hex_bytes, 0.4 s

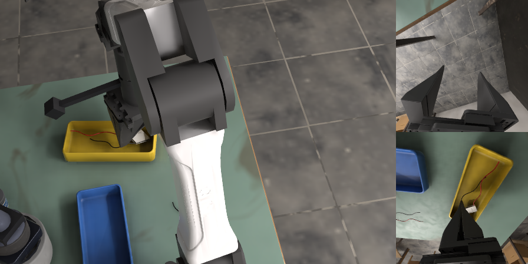R -155 814 641, 0 100 -1, -49 1 87, 0. L -378 740 945, -4 100 -5, -90 -2 44, 75. Camera 847, -3 78 63, 100 4 0

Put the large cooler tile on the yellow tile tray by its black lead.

7F88068A57E67EC7D5FFF800800800800800800000
